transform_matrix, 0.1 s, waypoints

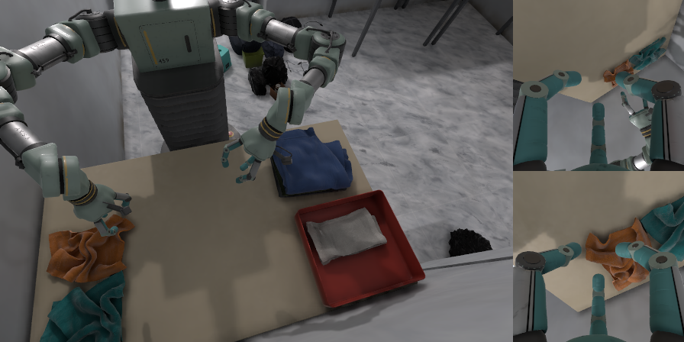R 604 -254 188, 7 -1 -100, 47 -88 4, 50, tips 0 -33 147, 28 17 147, -29 17 147. L 575 107 259, 15 -57 -81, 98 1 17, 50, tips 0 33 147, 29 -17 147, -28 -16 146. Base. Camera 887 47 897, -41 16 -90, 26 96 5
right matrix: 0.880 0.469 0.073 0.604 0.471 -0.882 -0.009 -0.254 0.060 0.042 -0.997 0.188; gripper: 0.050; thumb: 0.000 -0.033 0.147; index: 0.028 0.017 0.147; middle: -0.029 0.017 0.147
left matrix: 0.088 0.985 0.150 0.575 0.819 0.014 -0.573 0.107 -0.567 0.173 -0.806 0.259; gripper: 0.050; thumb: 0.000 0.033 0.147; index: 0.029 -0.017 0.147; middle: -0.028 -0.016 0.146
base: 0.000 0.000 0.000

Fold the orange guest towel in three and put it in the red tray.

right matrix: 0.977 0.209 0.037 0.591 0.209 -0.978 -0.010 -0.274 0.034 0.017 -0.999 0.150; index: 0.029 0.017 0.147; middle: -0.029 0.016 0.147
left index: 0.028 -0.016 0.147
base: 0.000 -0.001 0.000
